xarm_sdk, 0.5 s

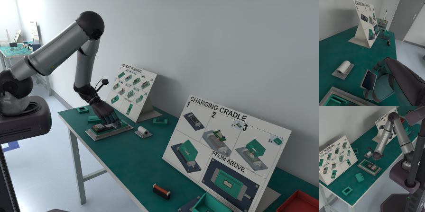R 434 7 89, 42 -2 -91, 10 -99 7, 34, tips 15 14 124, 15 80 125, 6 45 65, -10 42 58, -21 41 52. Base. Camera 93 -976 583, 48 80 -37, 86 -51 0
arm.set_servo_cartesian([434.4, 6.7, 88.7, 175.6, -24.6, 7.8])
arm.set_gripper_position(300)
arm.move_thumb(14.5, 13.5, 124.4)
arm.move_index(15.4, 80.1, 125.2)
arm.move_middle(6.3, 44.6, 64.9)
arm.move_ring(-9.9, 42.3, 57.7)
arm.move_little(-21.5, 40.9, 52.0)
base.move(0.0, 0.0, 0.0)

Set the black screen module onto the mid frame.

arm.set_servo_cartesian([432.1, 101.6, 58.2, 179.0, -0.3, 7.0])
arm.set_gripper_position(162)
arm.move_thumb(15.1, 21.7, 124.2)
arm.move_index(15.5, 72.8, 125.2)
arm.move_middle(6.3, 44.6, 65.0)
arm.move_ring(-10.0, 42.6, 57.7)
arm.move_little(-21.1, 40.9, 51.9)
base.move(-0.1, -0.1, 0.0)
